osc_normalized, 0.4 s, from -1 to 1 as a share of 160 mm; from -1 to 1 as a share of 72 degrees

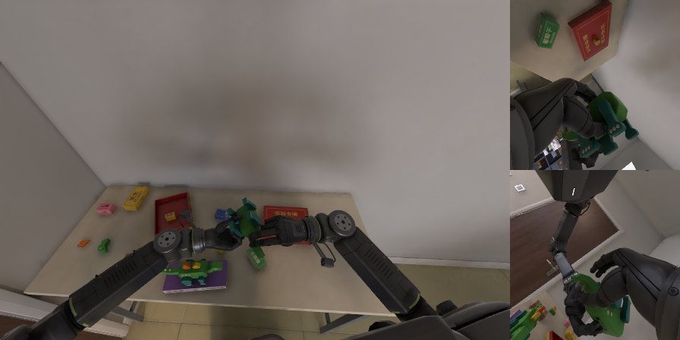R 332 -71 297, 20 83 -51, -16 54 82, 39, tips 12 13 104, 20 65 105, 5 65 105, -9 34 55, -18 33 50. L 405 -48 281, 5 -84 55, 2 55 84, 43, tips 14 -12 105, 19 -68 105, 5 -67 105, -7 -25 63, -16 -28 66. Base. Camera 133 -18 746, 70 -15 -70, -21 -98 0

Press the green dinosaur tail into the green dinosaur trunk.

[0.000, -0.206, 0.083, -0.048, 0.051, -0.016, 0.03, 0.000, 0.000, 0.000, 0.000, 0.000, 0.000, 0.000, 0.000, 0.000, 0.000, 0.000, 0.000, 0.000, 0.000, 0.000, 0.003, 0.016, 0.003, 0.000, -0.032, 0.000, 0.30, 0.000, 0.000, 0.000, 0.000, 0.000, 0.000, 0.000, 0.000, 0.000, 0.000, 0.000, 0.000, 0.000, 0.000, 0.000, 0.000, 0.000, 0.000]
